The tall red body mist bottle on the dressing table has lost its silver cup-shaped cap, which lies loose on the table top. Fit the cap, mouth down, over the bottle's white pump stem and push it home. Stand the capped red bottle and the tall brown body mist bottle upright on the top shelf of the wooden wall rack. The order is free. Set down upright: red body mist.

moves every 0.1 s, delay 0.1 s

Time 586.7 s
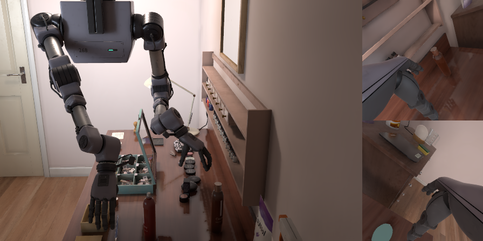C518 R444664499500600500504500400096t515488623i526605624m505606625r484606622l460602603e395567572 L514664589502600495407504537096t515512623i526395624m505394625r484394622l460398603e476605681

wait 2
Lr501511501l500502501
Lr504542494l505524507
Lr505563467l511553495
Lr503551447l512560467
Lr501522457l507538454
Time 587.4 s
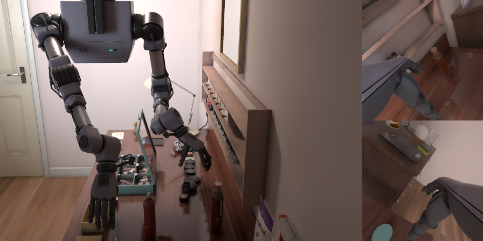C518 R444664499500600500504500400096t515488623i526605624m505606625r484606622l460602603e395567572 L514664589502600495407504538096t515512623i526395624m505394625r488437614l466425610e476605681

Lr500504479l502511466
Lr500501493l499499485
Lr500500495l500499493
R499499495497501498500t500503501i500497501m500496500r500496500l501497501 L498495496500504500500t500497501i500503501m500504500
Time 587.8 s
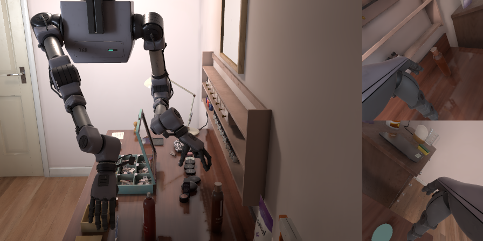C518 R444664499500600500504500400096t515488623i526605624m505606625r484606622l460602603e395567572 L514664589502600495407504537096t515512623i526395624m505394625r489461570l473463564e476605681

R497497487493503495500t500507501i499493501m500493500r501493500l501495503 L495486491500509500500t500493501i499507501m500507500
R495492476487505490500t500510501i499490501m500490500r501490500l502493503 L491475483501516500500t500490501i499510501m500510500
R494488468483505485500t500506500i499490500m500490500r501490500l501494503 L487466477501523500500t500489501i499510500m500511500
R493483462481503480500t500505500i500497500m500495500r500495500l501495502 L484459471501528499500t500490500i499510500m500511500
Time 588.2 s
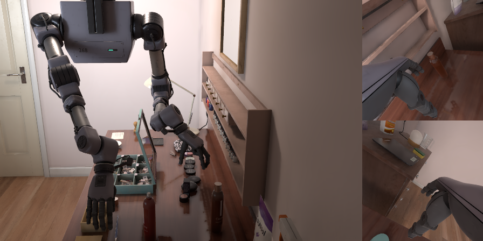C518 R443662494507599490500490400089t515495624i525598626m505599625r485599622l461597606e394567571 L512659585501600495413504549089t515505624i525402626m505401625r489460566l473462559e477606680

R493480463482501478500t500502500m500499500r500497500 L483457470501529499500t500489500i499510500m500511500
R493479470485498479500t500515501i500495500m500497500e490507499 L484461474501526500500t500489500i499510500m500511500
R493481478489496482500t500502500i500499500m500498500e494502499 L488467478500522500500i500503500m500504500r500500499
R494482482492495484500t500505500i500499500e498506502 L490473481500518500500t501472496i499513499m500513498r500500497l500500498
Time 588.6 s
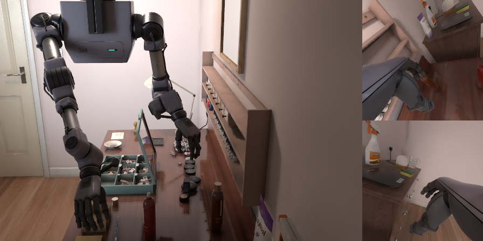C518 R441654478534588466492467406077t515502625i525593626m505594625r485593622l462592608e389569571 L505642574501600496438503579062t515492625i524415626m505415625r489460566l473462559e478608675

R493485485494495486500t500495500l500498501e495516508 L490476483501516500500t500500499i500501500m500502500r500501500l500501500
R492486488496495487500t500497500e495522513 L490476484501516500500t500497500i500504500m500503500r500500501l500500501
R491486491497495489500l500499500e494521512 L491476484500516500500t499512501i500496500m500496501l500500501
R493489495499494491500l500501500e488511503 L492477484500516500500
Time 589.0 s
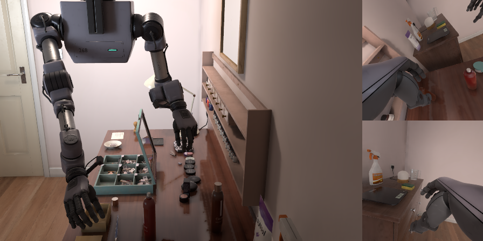C518 R438646471556574462492459409075t515502625i525592626m505592625r485593622l463591608e387576574 L500629565500600497463503593047t515483624i523421626m505421625r489460566l473463559e484610664

R490486494498493491500e481503495 L490474482501518500500
R485479492499491489500 L486466476501523500500t500502500
R482473493501488486500 L484459472501527500500
R478470496505486485500 L484458471501527500500
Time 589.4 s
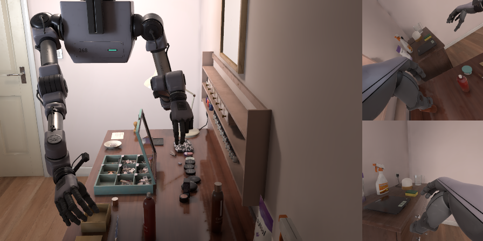C518 R435640469568566467496459409075t515502625i525592626m505592625r485593622l462592608e381577572 L496619558500600498486502599053t515488624i524419625m505419625r489460566l473462559e490611654

R475466498508485485500 L484460472501526500500
R476462500512488483500 L485462473501525501500
R476458501514491481500 L486463474501525501500
R474459504515495480500 L489469480501520500500
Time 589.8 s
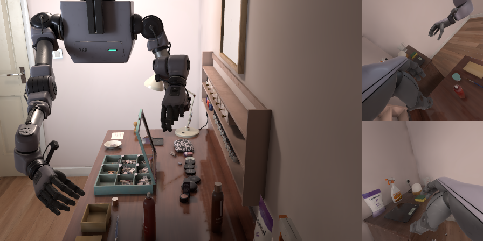C518 R425623469587548491506471405075t515502625i525592626m505592625r485593622l463592608e370579571 L488600545500600499529501596054t515488624i524419625m505419625r489460566l473462559e501606625

R469460507514499481500 L491478485500514500500
R471464513513500484500 L495490493500507500500
R476465515512500486500
R484472510511499490500
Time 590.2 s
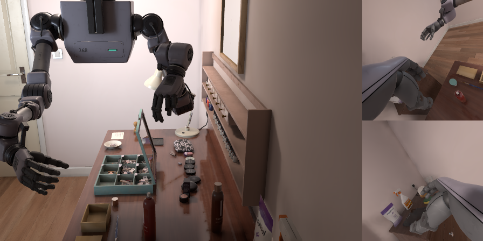C518 R415608472596528500504487401075t515502625i525592626m505592625r485593622l463592608e365587577 L485593540500600500546500589054t515488624i524419625m505419625r489460566l473462559e501603616

R493482504510498494500
R498491500506498496500
R500496500
hold
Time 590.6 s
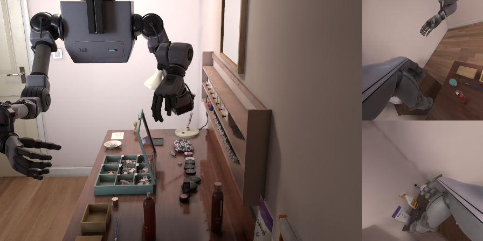C518 R411599475598518505505500400075t515502625i525592626m505592625r485593622l463592608e362590579 L485592540500600500546500589054t515488624i524419625m505419625r489460566l473462559e501603616

hold
hold
B500497504
B499491511
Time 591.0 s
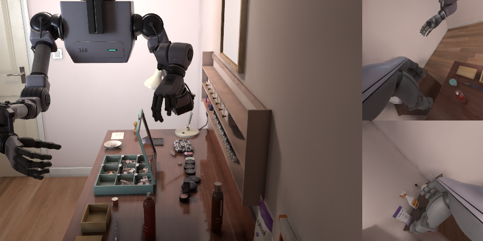C518 R411599475598517505505500400075t515502625i525592626m505592625r485593622l463592608e362590579 L485593540500600500546500589054t515488624i524419625m505419625r489460566l473462559e501603616

B499483520
B499476528
B498469536
L500500500 B498463544
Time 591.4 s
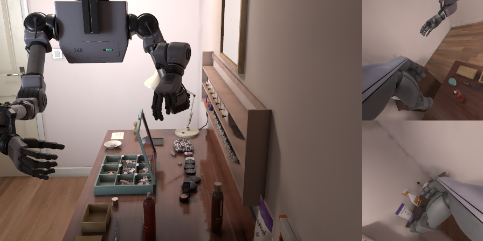C518 R415599475598517513513500401075t515502625i525592626m505592625r485593622l463592608e358590575 L484592546500600500539500592054t515488624i524419625m505419625r489460566l473462559e494603623

B498457551
B499452557
B499447563
B499441569
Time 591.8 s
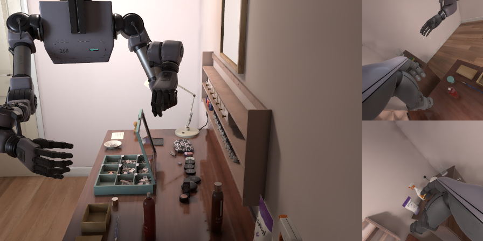C518 R423599477595517526526500404075t515502625i525592626m505592625r485593622l463592608e353590569 L482593557500600500526500597054t515488624i524419625m505419625r489460566l473462559e483603632

B499437575
B499435577
B499431582
B499429583
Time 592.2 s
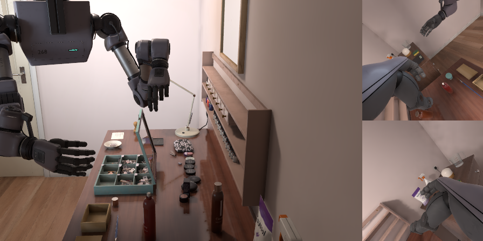C518 R435599482587517546547500412075t515502625i525592626m505592625r485593622l463592608e347590557 L474592572500600500504500600054t515488624i524419625m505419625r489460566l473462559e460603646

B499429584
B500428586
B500427587
B500429584
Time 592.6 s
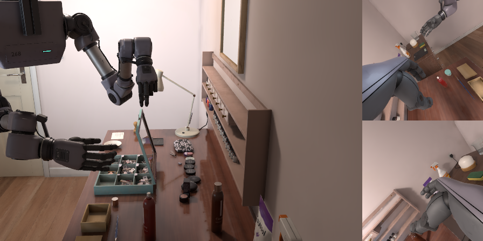C518 R445599489573517566567500426075t515502625i525592626m505592625r485593622l463592608e342590541 L462593587500600500479500598054t515488624i524419625m505419625r489460566l473462559e429603655

B500429585
B499432581
B499434578
B499436575
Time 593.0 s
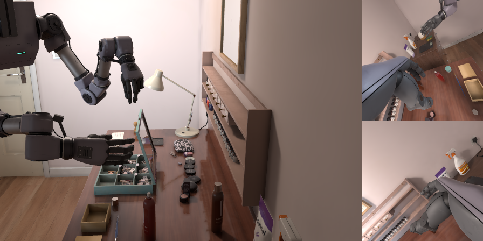C518 R455599501552517583585500447075t515502625i525592626m505592625r485593622l463592608e342590521 L445593599500600500453500589054t515488624i524419625m505419625r489460566l473462559e392603656

B499441570
B499447563
B499452557
B498457552
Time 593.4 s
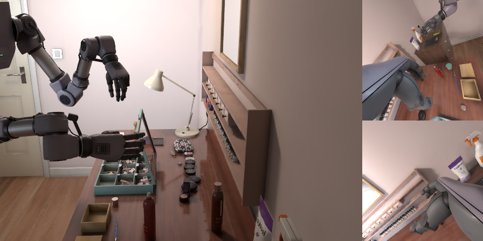C518 R460599509537517591592500462075t515502625i525592626m505592625r485593622l463592608e344590511 L433593604500600500439500579054t515488624i524419625m505419625r489460566l473462559e373603652

B498463545
B498468538
B499475529
B499482522
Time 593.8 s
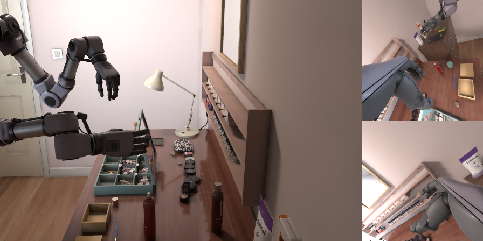C518 R462599516525517595597500475075t515502625i525592626m505592625r485593622l463592608e348590501 L422593607500600500429500570054t515488624i524419625m505419625r489460566l473462559e355603645

B499489513
hold
hold
hold
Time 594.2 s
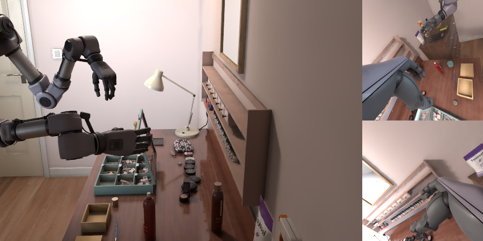C518 R462599517523517596597500477075t515502625i525592626m505592625r485593622l463592608e349590499 L421593607500600500427500569054t515488624i524419625m505419625r489460566l473462559e352603643

hold
hold
hold
R500502500 L500502500
R500506500e500506500 L500506500e500506500
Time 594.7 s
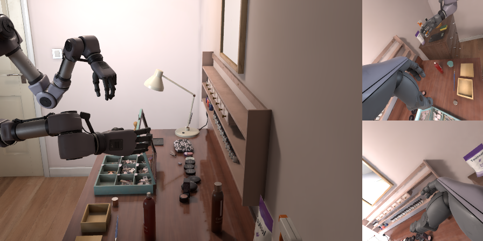C518 R462599518523517596597500477075t515502625i525592626m505592625r485593622l463592608e349590500 L421593607500600500427500569054t515488624i524419625m505419625r489460566l473462559e352603643

R500510500e500511500 L500510500e501511500
R500514500e500516500 L500514500e501515500
R500517500e500518500 L500517500e501517500
R500520500e500520500 L500521500e500520500
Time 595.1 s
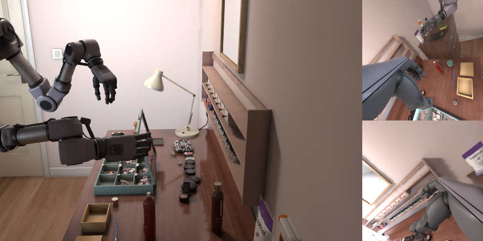C518 R462605518523517596597500477075t515502625i525592626m505592625r485593622l463592608e349595500 L421599607500600500427500569054t515488624i524419625m505419625r489460566l473462559e352609643

R500524500e500521500 L500524500e498522500
R500527500e500520499 L500526500e496523499
R500525500e500521499 L500525500e497522499
R500520500e500521500 L499521500e500521500
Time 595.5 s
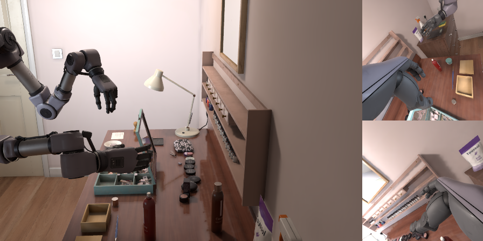C518 R462615518523517596597500477075t515502625i525592626m505592625r485593622l463592608e349602499 L421608607500600500427500569054t515488624i524419625m505419625r489460566l473462559e351616643

R500520500e500521500 L500521500e500521500
R500521500e500522500 L500521500e500521500
R500521500e500521500 L500521500e500521500
R500522500e500522500 L500521500e500522500
